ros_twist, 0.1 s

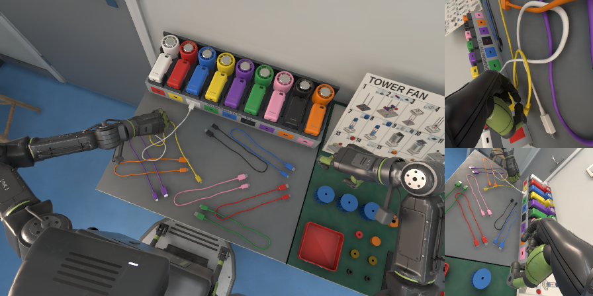R 429 -350 220, 0 0 -100, 28 96 1, 26, tips 16 19 106, 16 75 108, 6 44 74, -10 40 66, -21 39 60. L 493 223 16, 75 23 -62, -22 97 9, 0, tips 18 -37 105, 19 -54 106, 6 -43 73, -10 -40 65, -21 -39 59. Base. Camera 167 -133 951, 30 10 -95, 35 -94 1

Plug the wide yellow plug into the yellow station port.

right_twist: {linear: {x: 0.000, y: 0.000, z: 0.000}, angular: {x: 0.00, y: 0.00, z: 0.00}}
right_gripper: {position: 0.026}
right_thumb: {thumb_x: 0.000, thumb_y: 0.000, thumb_z: 0.000}
right_index: {index_x: 0.000, index_y: 0.000, index_z: 0.000}
right_middle: {middle_x: 0.000, middle_y: 0.000, middle_z: 0.000}
right_ring: {ring_x: 0.000, ring_y: 0.000, ring_z: 0.000}
right_little: {little_x: 0.000, little_y: 0.000, little_z: 0.000}
left_twist: {linear: {x: -0.010, y: 0.035, z: -0.009}, angular: {x: 0.00, y: 0.00, z: 0.00}}
left_gripper: {position: 0.000}
left_thumb: {thumb_x: 0.000, thumb_y: 0.000, thumb_z: 0.000}
left_index: {index_x: 0.000, index_y: 0.000, index_z: 0.000}
left_middle: {middle_x: 0.000, middle_y: 0.000, middle_z: 0.000}
left_ring: {ring_x: 0.000, ring_y: 0.000, ring_z: 0.000}
left_little: {little_x: 0.000, little_y: 0.000, little_z: 0.000}
cmd_vel: {linear: {x: 0.000, y: 0.000}, angular: {z: 0.00}}
